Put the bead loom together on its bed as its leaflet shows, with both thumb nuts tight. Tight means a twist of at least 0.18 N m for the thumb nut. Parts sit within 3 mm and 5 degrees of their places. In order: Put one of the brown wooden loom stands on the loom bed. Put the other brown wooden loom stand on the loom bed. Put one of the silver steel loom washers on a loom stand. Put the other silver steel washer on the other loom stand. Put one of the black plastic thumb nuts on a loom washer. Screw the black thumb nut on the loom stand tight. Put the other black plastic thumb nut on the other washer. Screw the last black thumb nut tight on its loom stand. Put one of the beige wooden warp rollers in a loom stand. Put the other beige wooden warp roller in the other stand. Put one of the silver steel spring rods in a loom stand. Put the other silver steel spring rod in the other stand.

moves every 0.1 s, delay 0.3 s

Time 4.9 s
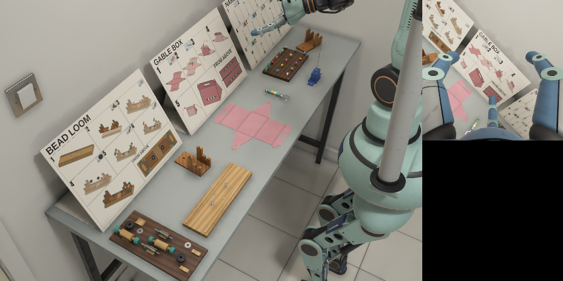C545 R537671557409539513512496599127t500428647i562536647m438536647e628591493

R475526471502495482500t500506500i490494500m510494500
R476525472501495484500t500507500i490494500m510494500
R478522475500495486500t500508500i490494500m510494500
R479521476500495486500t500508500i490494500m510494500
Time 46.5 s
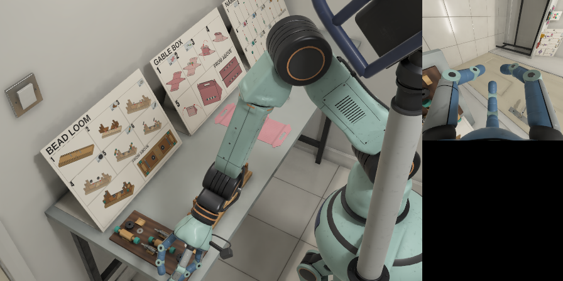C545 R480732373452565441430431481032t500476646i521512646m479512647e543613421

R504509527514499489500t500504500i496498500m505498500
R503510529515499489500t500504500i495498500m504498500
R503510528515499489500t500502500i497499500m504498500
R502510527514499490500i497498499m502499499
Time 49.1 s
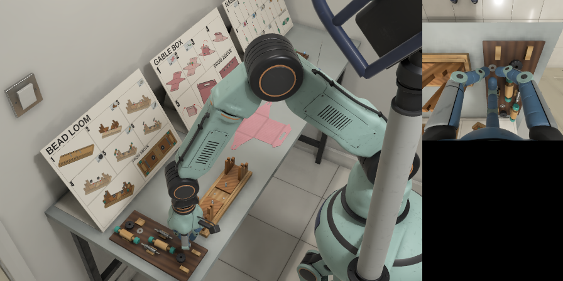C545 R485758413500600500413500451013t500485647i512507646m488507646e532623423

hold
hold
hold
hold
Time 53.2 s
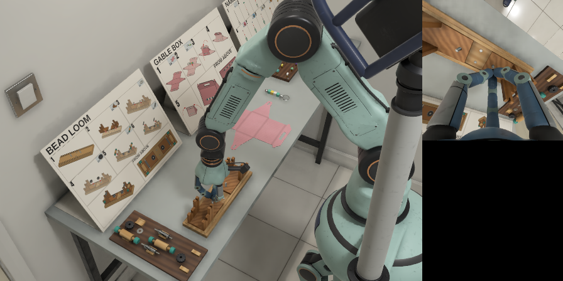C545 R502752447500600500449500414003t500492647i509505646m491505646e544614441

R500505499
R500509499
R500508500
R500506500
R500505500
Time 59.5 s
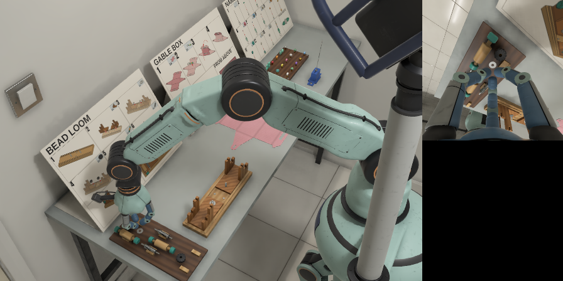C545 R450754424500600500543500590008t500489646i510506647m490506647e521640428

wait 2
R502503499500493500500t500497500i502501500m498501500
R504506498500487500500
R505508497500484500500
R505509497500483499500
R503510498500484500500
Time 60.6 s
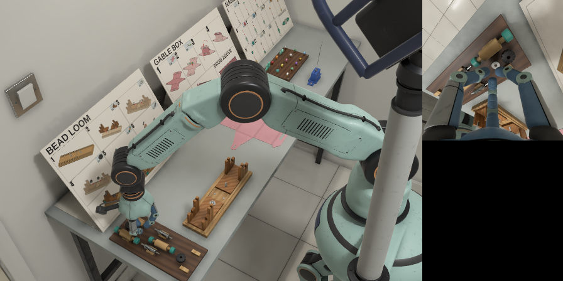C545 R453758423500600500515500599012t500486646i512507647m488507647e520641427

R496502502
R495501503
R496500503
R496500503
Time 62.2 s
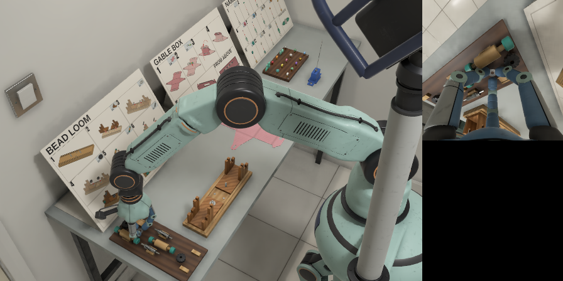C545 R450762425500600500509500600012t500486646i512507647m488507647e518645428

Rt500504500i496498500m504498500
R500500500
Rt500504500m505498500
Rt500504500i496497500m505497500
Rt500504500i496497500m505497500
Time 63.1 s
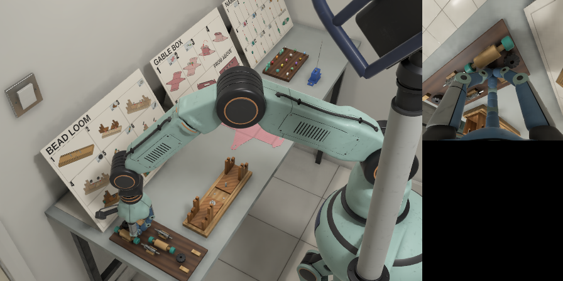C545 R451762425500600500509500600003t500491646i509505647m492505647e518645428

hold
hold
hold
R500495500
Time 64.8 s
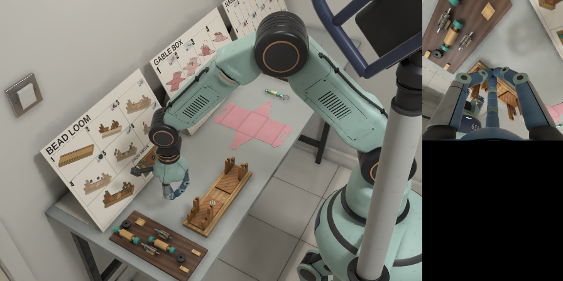C545 R477741442500600500529500596003t500491647i509504647m492504648e537619436

R543503526501509499500
R542505526500508499500
R539512524500508499500
R533519521500507499500
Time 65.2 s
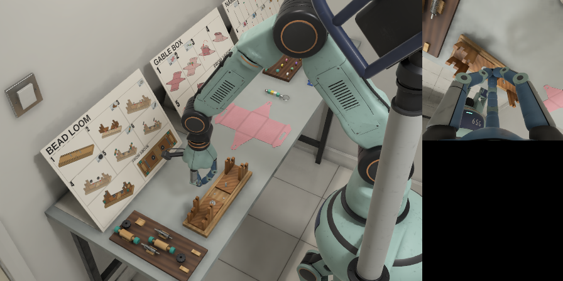C545 R496742454499600500541500591003t500491647i509504647m492504648e547611442

R520521512500504499500
R509519505
R501511501501501500500
hold
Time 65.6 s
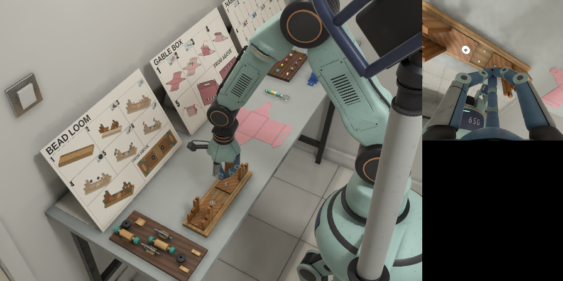C545 R512748464500600500551500586003t500491647i509504647m492504648e552610448

hold
hold
R500500500
hold
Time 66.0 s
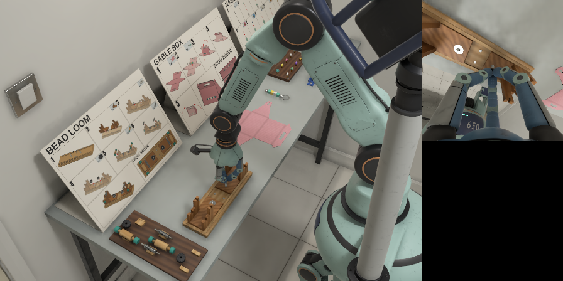C545 R512752464500600500552500585003t500491647i509504647m492504648e549612450

hold
R501504501
R501508501
R500508501
R500507500
R500506500
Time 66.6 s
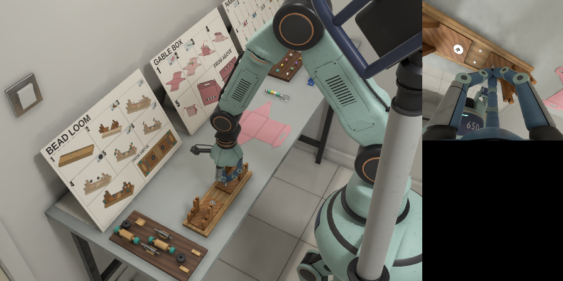C545 R513753464500600500552500586003t500491647i509504647m492504648e549613450

R500505500
hold
hold
hold
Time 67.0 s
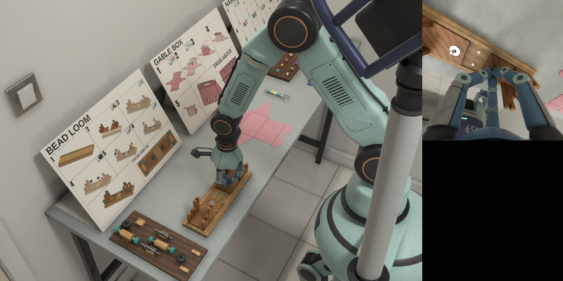C545 R513756465500600500552500586003t500491647i509504647m492504648e546615451

R500503500
R500505500
R500506500
R500506500
hold
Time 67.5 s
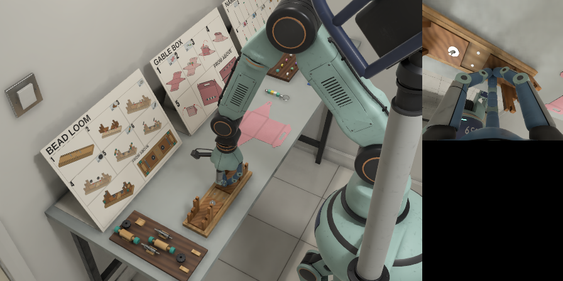C545 R513757465500600500552500586003t500491647i509504647m492504648e546615451

R500502500
hold
hold
Rt500503498i494497497m505497496
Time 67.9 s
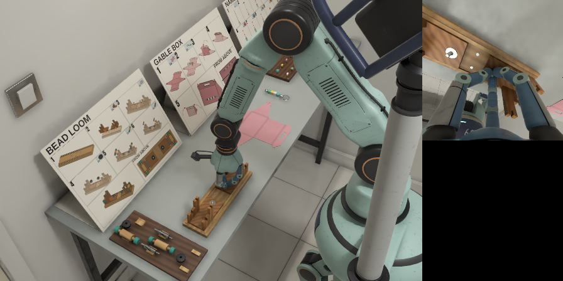C545 R513759465500600500552500586003t500491647i509504647m492504648e545617452

Rt500500499i498500498m501499498
Rt500496500i502502499m497502499
Rt500495500i504503499m496503499
Ri504503500m495503500
Rt500497500m497502500
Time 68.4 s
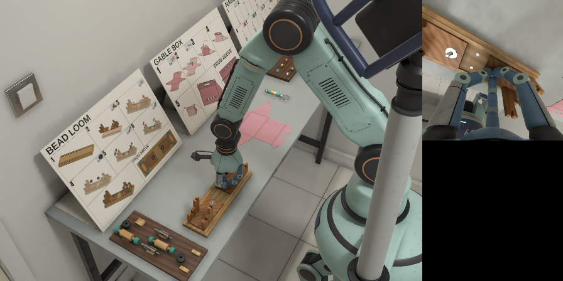C545 R513759465500600500552500586004t500490646i509505647m492504647e544617452

Ri501501501
hold
hold
R500490500t500490500i511506500m491505500
R500478499500499500500i513507499
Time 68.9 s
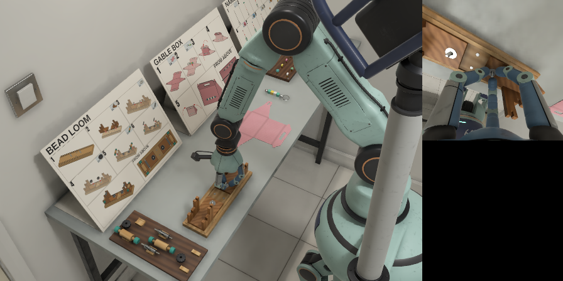C545 R513759465500600500552500586014t500485646i513508646m487507646e544617452

R498469495500495500500i509505499
R494465489500491500500i503502500
R489467479500484500500
R485472471499478499500
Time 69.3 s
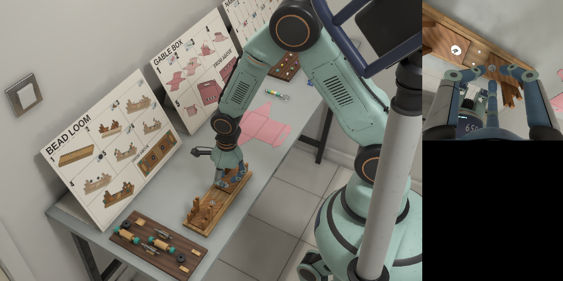C545 R513753464500600501550500586031t500477646i521512646m481511646e548614451

R483481467499475499500
R482489466499475500500
R482494465499475500500
R482497464499475500500
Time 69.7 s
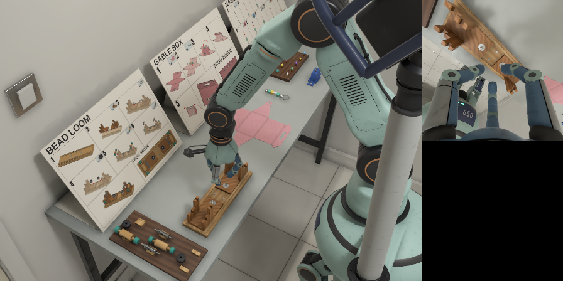C545 R508739454500600501526500597034t500475646i522513646m478512646e555606443

R481499464499475500500
R482500464499475500500
R482500464499475500500
R482501465500475500500
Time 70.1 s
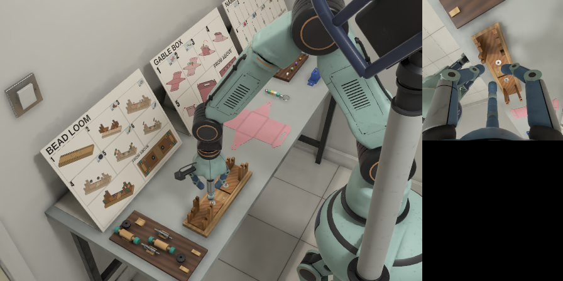C545 R500737438500600500488500599034t500475646i522513646m478512646e554606436

R482504465500475500500
R482506465499476500500
R482509465499475500500
R483514466499475500500
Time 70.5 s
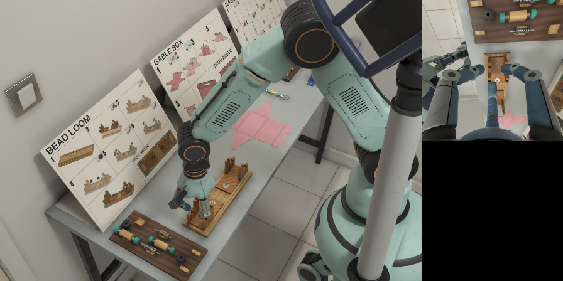C545 R492737422500600501451499587034t500475646i522513646m478512646e549608429

R485522470499477501500
R487529475499481501500
R493528485499488500500
R497521494
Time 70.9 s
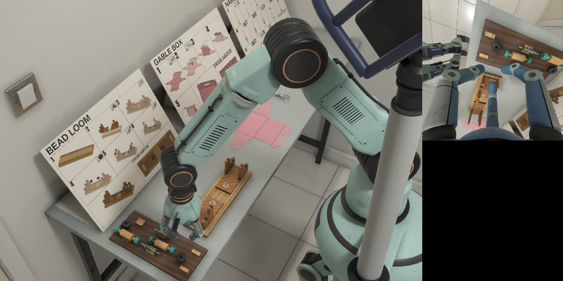C545 R485742407501600501422500563034t500475646i522513646m478512646e541614422

R500511499
hold
R500500501
hold
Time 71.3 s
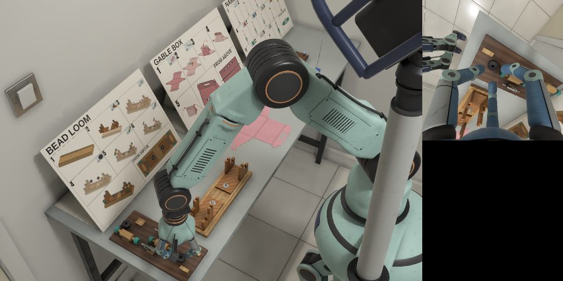C545 R482753401501600500414501551034t500475646i522513646m478512646e534622417

R500500500
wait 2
R500511500
R499521501
R499520501
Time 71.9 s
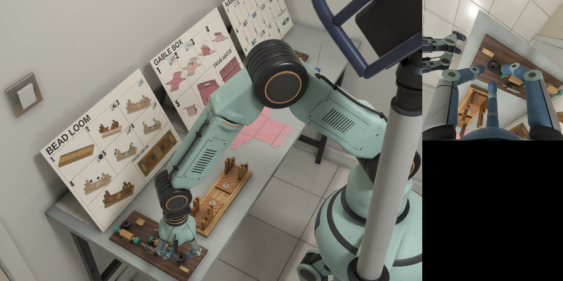C545 R482753402500600500414500551034t500475646i522513646m478512646e533623417

R500514500500500501500
R501510500
R500507500
hold
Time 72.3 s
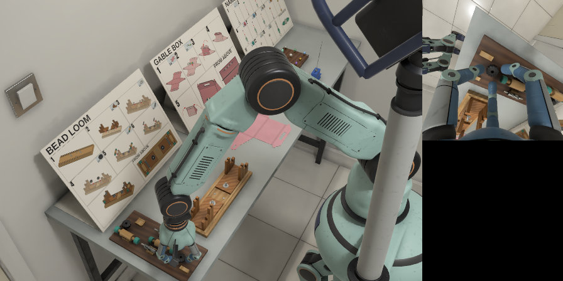C545 R481759402500600500414500551034t500475646i522513646m478512646e530627416

hold
hold
Rt500504500i496497500m504498500
hold
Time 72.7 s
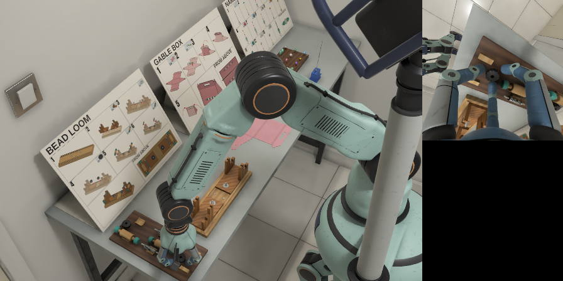C545 R481763402500600500414500551034t500475646i522513646m478512646e529629416

Rt500504500
Rt500504500i496498500m504498500
Rt500504500i496498500m504498500
Rt500504500i496498500m504498500
Rt500502499i497498499m503498499
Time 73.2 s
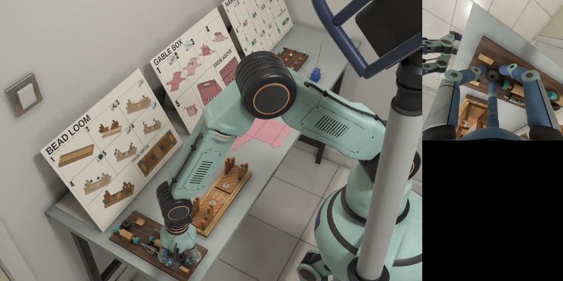C545 R481763402500600500414500551027t500479646i519511646m482511646e529628416

Rt500507497i491495495m509495495
Rt500511494i485492491m515491491
Rt500513494i484491491m516491491
Rt500512494
hold
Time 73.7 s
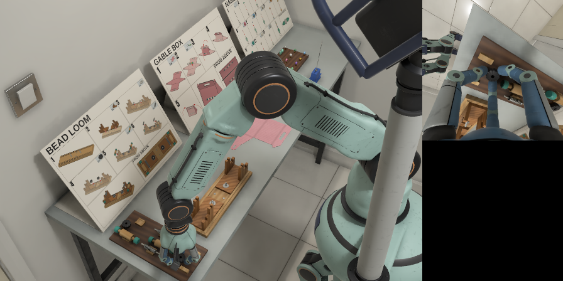C545 R481763402500600500414500551021t500481646i516509646m484509646e529628416

hold
R500495500
R500488500
R501478501
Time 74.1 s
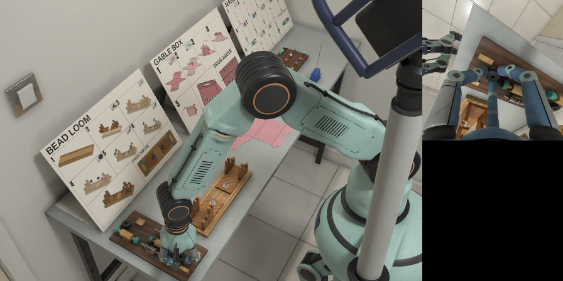C545 R481763402500600500414500551020t500482646i516509646m484509646e529629416

R501470503500501500500
R504463508500504500500
R507459514500506499500
R511461523500509499500
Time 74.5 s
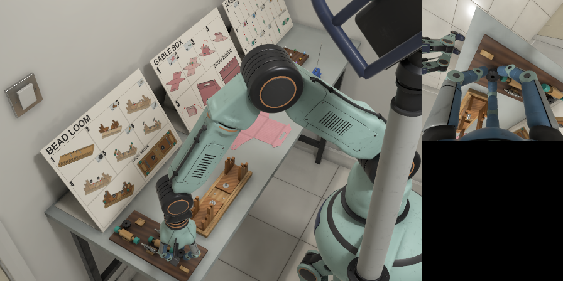C545 R482755402499600500414499551020t500482646i516509646m484509646e531625417

R514467531500511500500
R517477539500513500500
R520488543501514499500
R521497545501514499500
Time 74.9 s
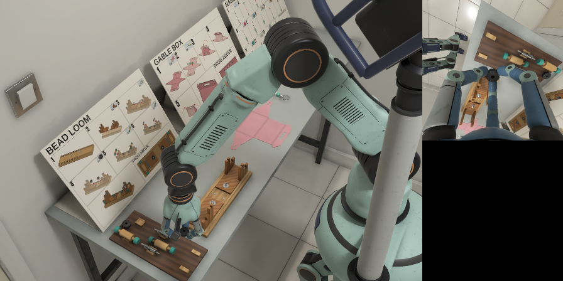C545 R485739410499600500420500560020t500482646i516509646m484509646e542614422

R521503545500513499500
R520510544500513500500
R518518540501513500500
R515528532501511499500
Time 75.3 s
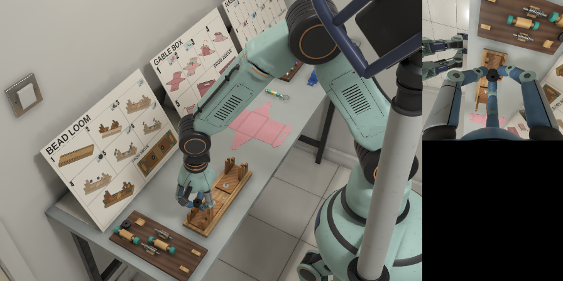C545 R493734427499600500432500574020t500482646i516509646m484509646e551607430

R511535522501508500500
R506532512501505500500
R502522504
R500511500
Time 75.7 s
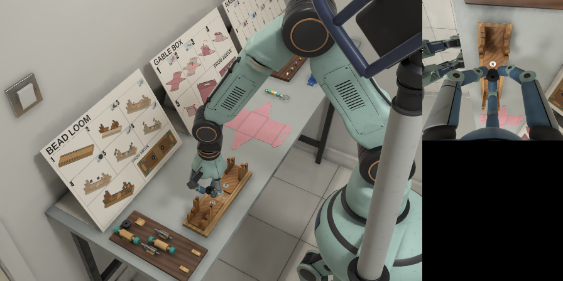C545 R501742444500600499447500585020t500482646i516509646m484509646e550608438

R500504500
hold
hold
hold
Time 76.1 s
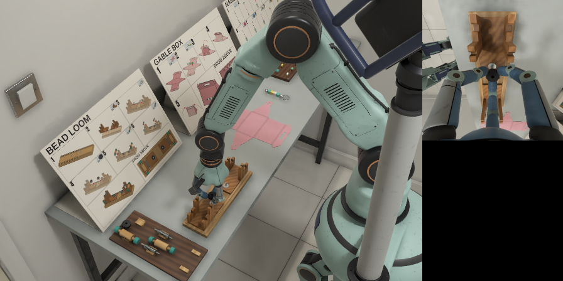C545 R502752447500600500451500587020t500482646i516509646m484509646e544614441

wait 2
R501504499
R501507499
R500509499
R500509500
R500508500
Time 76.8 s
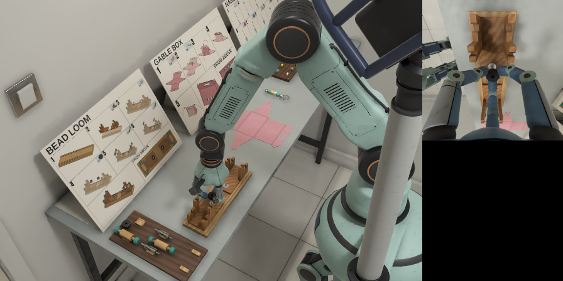C545 R502753447500600500451500587020t500482646i516509646m484509646e543614441

R500507500
R500505500
hold
hold
